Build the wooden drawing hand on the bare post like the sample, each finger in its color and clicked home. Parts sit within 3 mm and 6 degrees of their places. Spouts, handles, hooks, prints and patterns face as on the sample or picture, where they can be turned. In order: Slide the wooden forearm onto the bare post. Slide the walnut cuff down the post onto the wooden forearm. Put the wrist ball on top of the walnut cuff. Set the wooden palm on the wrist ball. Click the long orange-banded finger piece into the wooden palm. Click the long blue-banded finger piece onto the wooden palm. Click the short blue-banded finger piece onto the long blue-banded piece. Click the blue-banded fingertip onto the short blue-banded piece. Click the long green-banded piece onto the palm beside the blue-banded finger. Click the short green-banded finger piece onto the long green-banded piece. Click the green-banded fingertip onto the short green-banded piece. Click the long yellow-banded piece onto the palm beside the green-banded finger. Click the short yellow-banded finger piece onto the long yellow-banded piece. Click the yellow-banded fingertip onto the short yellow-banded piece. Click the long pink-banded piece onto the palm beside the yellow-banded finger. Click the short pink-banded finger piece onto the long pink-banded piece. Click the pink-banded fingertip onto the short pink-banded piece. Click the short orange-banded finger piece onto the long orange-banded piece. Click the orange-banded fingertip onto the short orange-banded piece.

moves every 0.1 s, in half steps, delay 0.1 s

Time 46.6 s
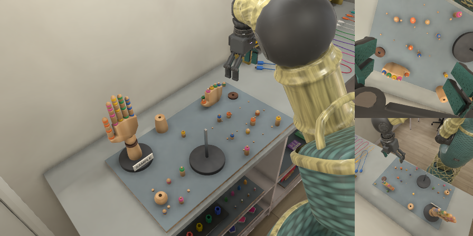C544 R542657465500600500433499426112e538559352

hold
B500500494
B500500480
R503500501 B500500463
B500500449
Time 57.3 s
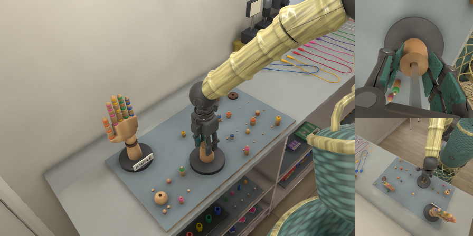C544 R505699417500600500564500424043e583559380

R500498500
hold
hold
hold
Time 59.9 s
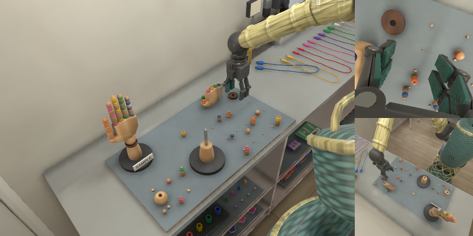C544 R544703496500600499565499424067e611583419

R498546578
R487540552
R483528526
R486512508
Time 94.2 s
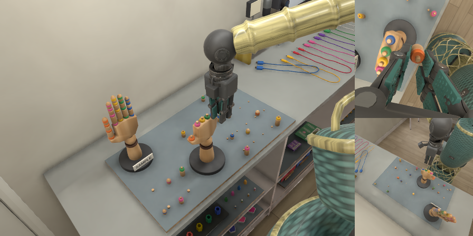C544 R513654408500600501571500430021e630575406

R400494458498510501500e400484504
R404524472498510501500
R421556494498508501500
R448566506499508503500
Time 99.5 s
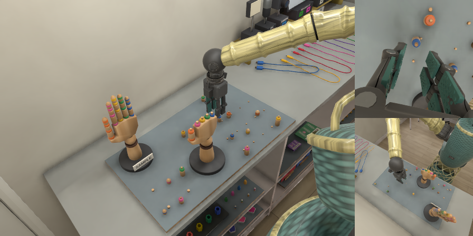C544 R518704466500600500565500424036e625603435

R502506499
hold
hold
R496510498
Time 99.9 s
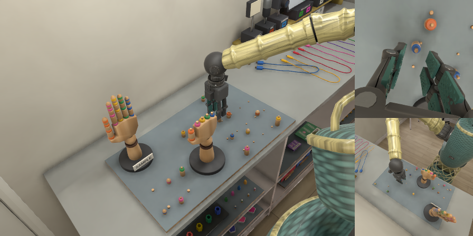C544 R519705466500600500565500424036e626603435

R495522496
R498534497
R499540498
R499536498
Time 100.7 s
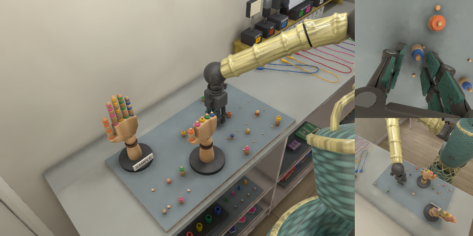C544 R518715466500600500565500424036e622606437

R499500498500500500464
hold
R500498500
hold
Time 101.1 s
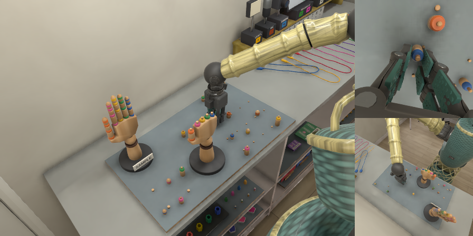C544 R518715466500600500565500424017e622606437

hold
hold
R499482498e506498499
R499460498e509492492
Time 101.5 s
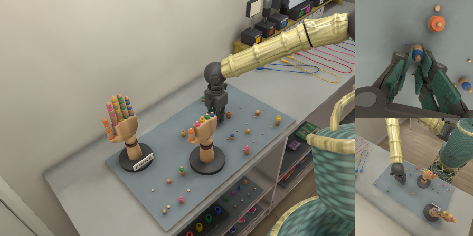C544 R518714466500600500565500424016e623605437

R498436497e513480483
R498418492e514474477
R495406484e515468475
R494402475e510464470
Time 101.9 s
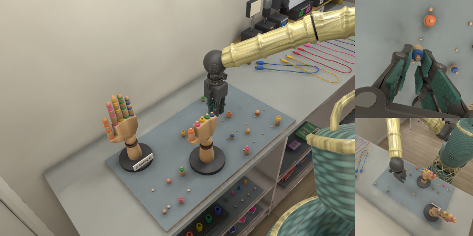C544 R518697464499600500565501424016e626600432

R491402466e509462469
R489406458e506464468
R487412447e504464467
R486418438e500462465
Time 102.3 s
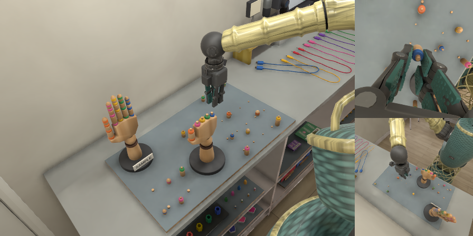C544 R516677455500600500565501424016e628592425

R484424430e497462464
R480430424e495464465
R478438417e493466465
R479446415e491466466
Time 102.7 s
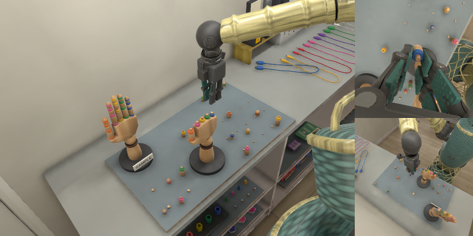C544 R512662439500600501565501424016e628583417

R481456414e489468467
R480468416e487472471
R484486435
R490498460
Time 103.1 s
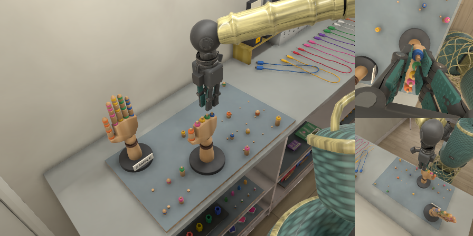C544 R508655422500600501565501424016e626577410

R494502483
hold
hold
hold
R500504500
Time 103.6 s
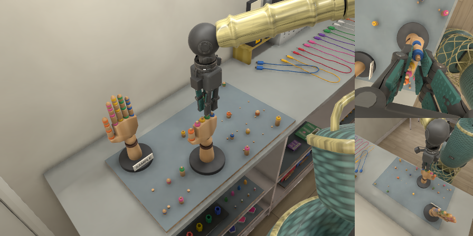C544 R508655419500600500565500424016e625577410

R500510500
R500512500
R500512500
R500512500
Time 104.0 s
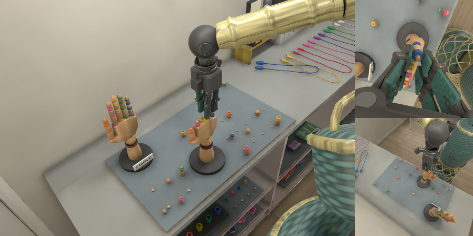C544 R508657420500600500565500424016e625577410

R500514500
R500516500
R500518500
R501524502
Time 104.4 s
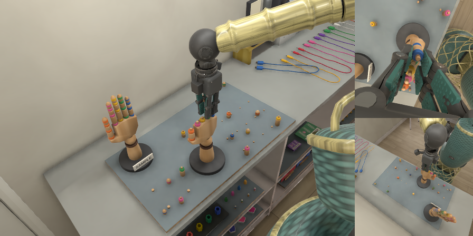C544 R508660420500600500565500424016e624577411

R500526500
R500526500
hold
hold
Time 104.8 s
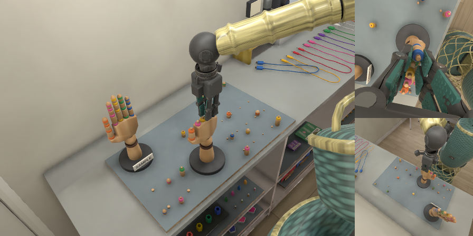C544 R508661420500600501564501424017e624577411

R497510499
R496502498497500502520
R497500499
R497500499498500501500
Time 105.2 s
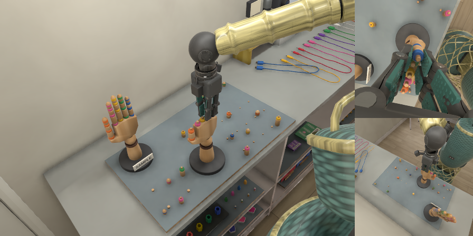C544 R508661420500600500564500424030e624577411

hold
hold
hold
R500480500
R504462502e511498496
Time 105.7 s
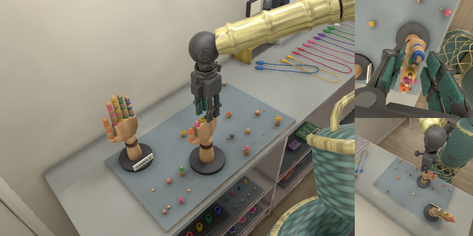C544 R507661420500600500564500424037e624577410

R525458522e531506500
R547470547e550516505
R562504561e558528514
R564542560e556538522
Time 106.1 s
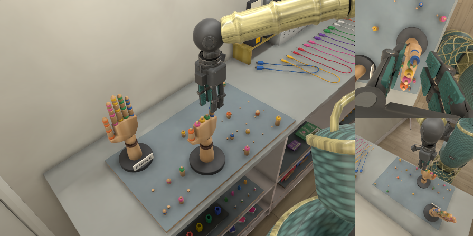C544 R514653426499600500564500423037e634580412

R552574551e543540528
R541590541e529538529
R531600528e518534529
R524604521e506532529
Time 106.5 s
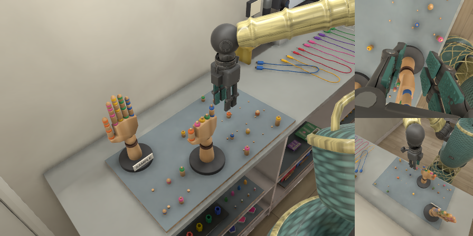C544 R525670437500600499564500424037e641589418

R515606514e497530530
R511606510e491530531
R507604508e484528531
R505596504e480526529
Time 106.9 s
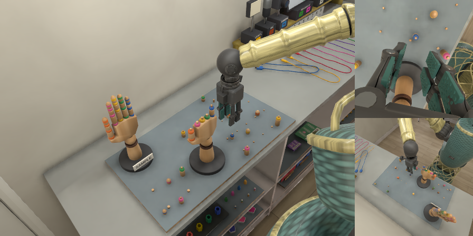C544 R528694440500600499564500424037e639596425

R503574501e483520522
R501546497e488512514
R499520498e492506507
Re498502501
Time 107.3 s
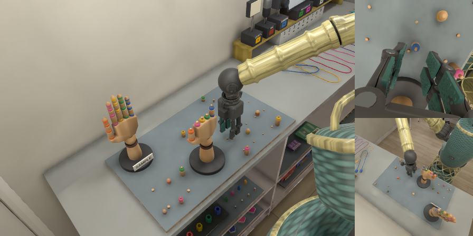C544 R529708440500600499565500424037e636599429

R500500500
hold
R500502500
R499516498
R498532497
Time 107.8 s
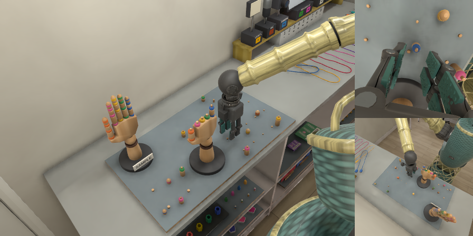C544 R529708440500600500565500424037e636599429

R496538498
R496532498e487510513
R499518498e495508508
Re499504503
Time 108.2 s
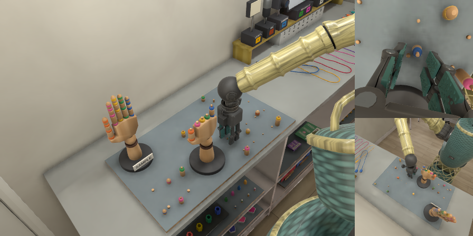C544 R528716440500600500565500424037e633601431

hold
R500498500502500499464
R500498500
hold
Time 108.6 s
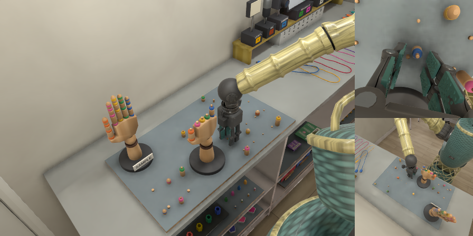C544 R528716440500600500565500424029e633600431

R499498498
hold
hold
R500482500
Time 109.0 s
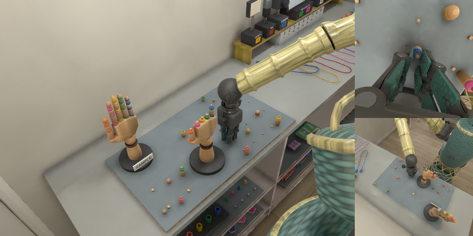C544 R528716440500600500565500424014e633600431

R500462500
R499436498e522486482
R498416497e526482477
R496404498e526478473
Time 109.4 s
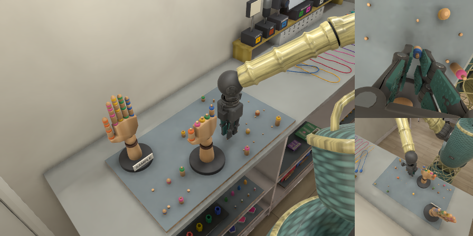C544 R528703440500600501565501424014e637597427

R495396496
R493394492
R489392490
R486394488e505474474
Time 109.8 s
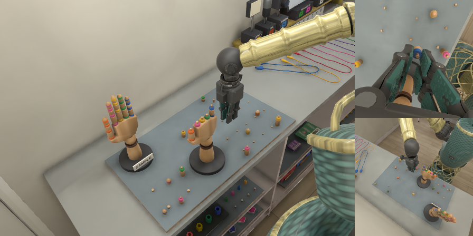C544 R527680438500600501565501424014e641590420

R483396484
R479400480
R473402474498500501500
R462408464
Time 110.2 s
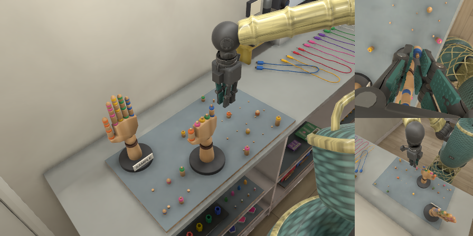C544 R523658434500600500565501424014e639584413

R455420457e462466476
R442444446e451468481
R438472444e445470482
R454500455e456480489
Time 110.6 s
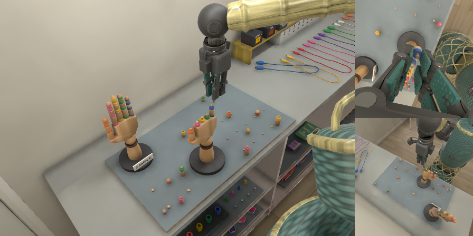C544 R511645423500600500564500424014e629576408

R472514473e476492498
R489514490
hold
hold
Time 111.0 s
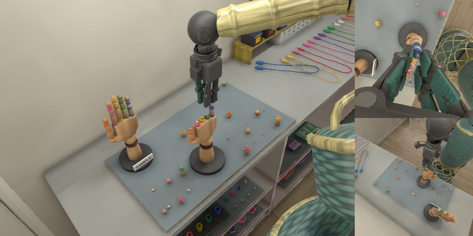C544 R508647420500600500564500423014e626575408

hold
R499504498
R499510498
R499512498
R500512500
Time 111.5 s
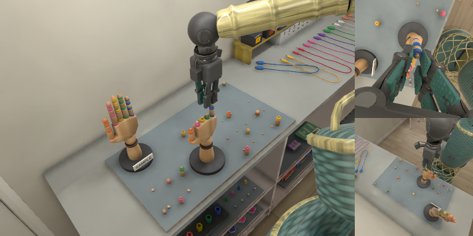C544 R508648420500600500564500424014e626575408

R500512500
R500514500
R500516500
R501518502
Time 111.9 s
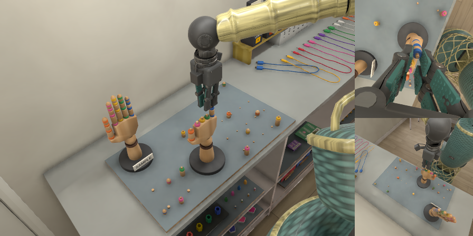C544 R508651420500600500564500424014e625576409

R503518501
R500522500
hold
R497522499
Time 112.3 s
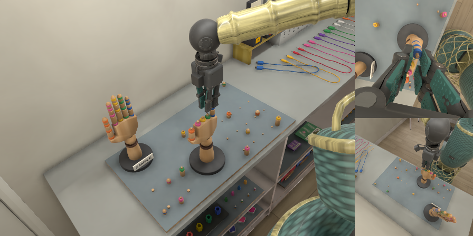C544 R508652420500600501564501423014e625575408

hold
hold
R496510498
R495502496498500501522
R495500496498500501500
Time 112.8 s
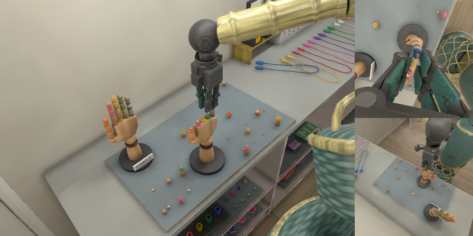C544 R508652420500600501564501423014e625575408

hold
hold
R500498500
hold
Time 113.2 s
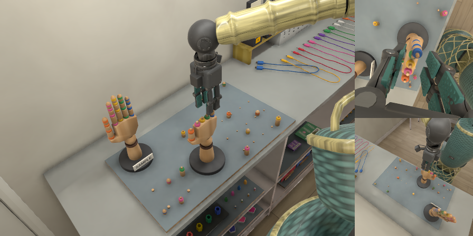C544 R508652419500600500564500423036e625575408

hold
hold
R500480500
R495466496e500498496
R472482477
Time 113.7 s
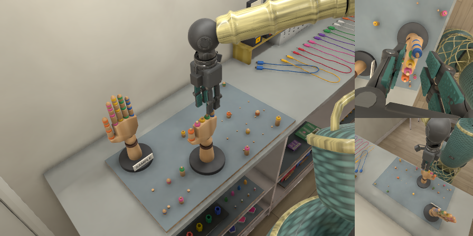C544 R508649419500600500564500423036e625575408

R448514461
R433538447
R432548441
R434552442e424492497
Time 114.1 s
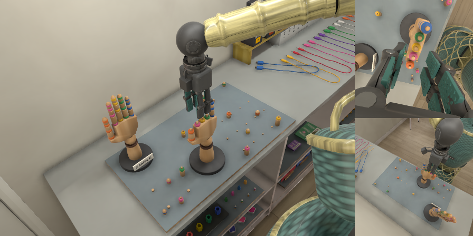C544 R496653410500600500564500424036e611571405

R434554442e422496498
R434556442
R438558439
R441560440
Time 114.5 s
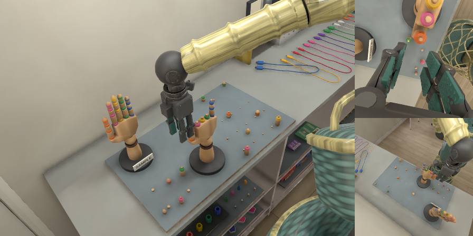C544 R482665398500600500564500423036e593570403

R442562442
R444564443e419508490
R448566440
R452570440
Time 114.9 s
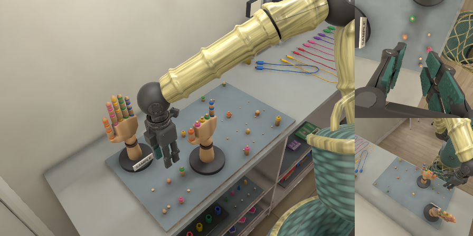C544 R470679385500600500564500423036e575571400

R457572440
R464576440
R474580441
R487578447e439518483
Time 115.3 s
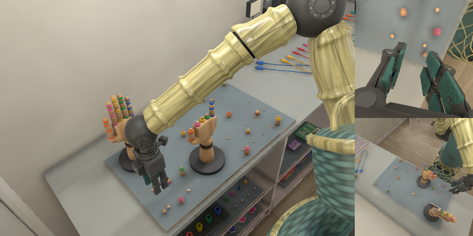C544 R461695372500600500564500423036e558574394

R498572454
R508556467
R511536479
R506516491
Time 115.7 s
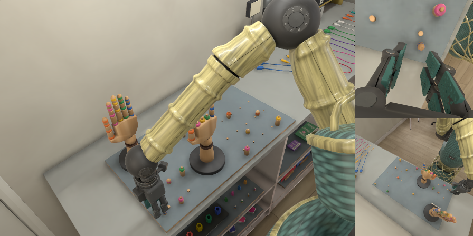C544 R461709363500600500564500423036e550576391

hold
hold
hold
R502512499
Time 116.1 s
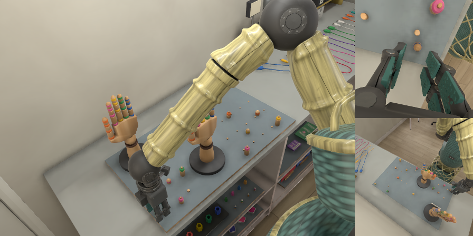C544 R462710363500600500564500423036e549576391

R503526501
R503530501
R501526502500500500464
R501514502
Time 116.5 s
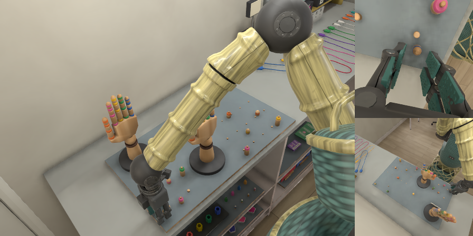C544 R462716363500600500564500423033e546578391

hold
hold
R499482498
R503462498
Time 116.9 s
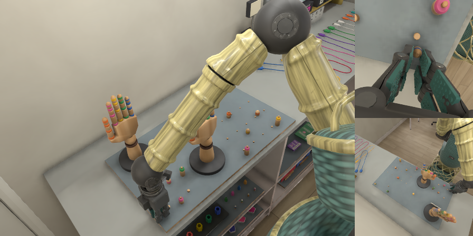C544 R462715363500600500564500423014e547577391

R519440496
R535426495e566470505
R545418505e583470513
R551416523
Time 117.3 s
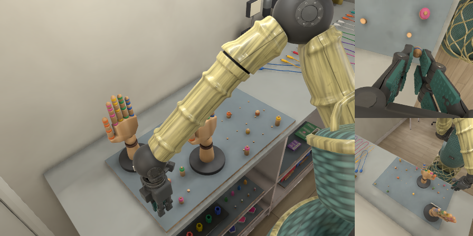C544 R469700363499600500564501423014e561571392

R552416536
R550418544
R548420553
R547424558
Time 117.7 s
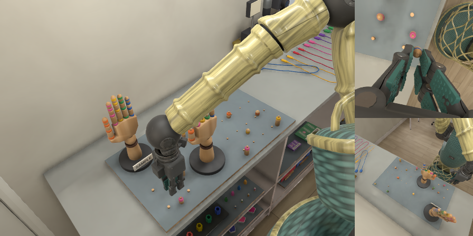C544 R480682372499600500564501424014e582567396

R545426564e587504524
R545430566
R544432569
R543432572
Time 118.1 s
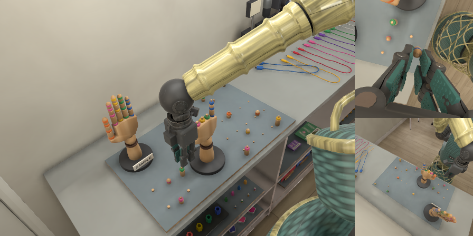C544 R490667386499600500564500424014e601568400

R543434575
R543438575
R542440577e560516518
R540442578e554518519
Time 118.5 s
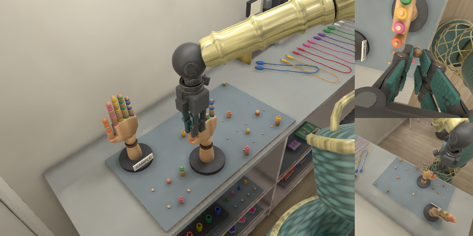C544 R499653402499600500564500424014e616571404

R539446579e546518514
R537452573e539516511
R527468556
R517484539
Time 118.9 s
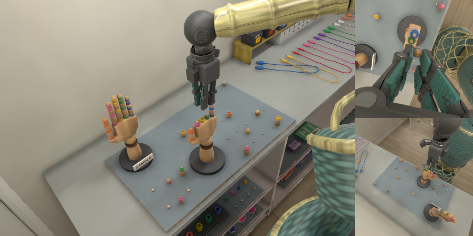C544 R507643417499600500564500424014e626574407

R507494519
hold
hold
hold
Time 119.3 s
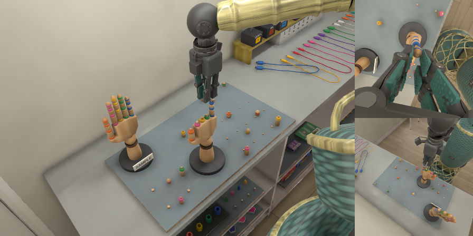C544 R508642419500600500564500423014e626575407

R498506501
R498510501
R500512500
R500512500
